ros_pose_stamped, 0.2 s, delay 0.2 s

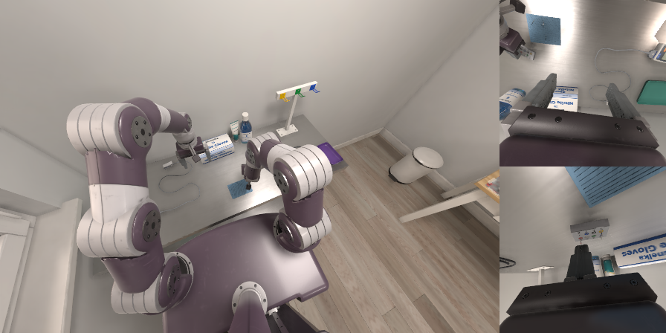R 489 -195 45, 65 -19 -74, 28 96 0, 0. L 463 57 253, 0 0 -100, 0 100 0, 94. Camera 8 -23 857, 50 -18 -85, -33 -94 0
right_pose: {position: {x: 0.4886, y: -0.1945, z: 0.0451}, orientation: {x: 0.131, y: 0.923, z: -0.050, w: 0.359}}
right_gripper: {position: 0.0001}
left_pose: {position: {x: 0.4627, y: 0.0570, z: 0.2528}, orientation: {x: 0.000, y: -1.000, z: -0.001, w: 0.001}}
left_gripper: {position: 0.0940}

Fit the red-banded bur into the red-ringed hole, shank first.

right_pose: {position: {x: 0.4889, y: -0.1945, z: 0.0428}, orientation: {x: 0.131, y: 0.923, z: -0.051, w: 0.359}}
right_gripper: {position: 0.0000}
left_pose: {position: {x: 0.4627, y: 0.0570, z: 0.2529}, orientation: {x: 0.000, y: -1.000, z: 0.000, w: 0.000}}
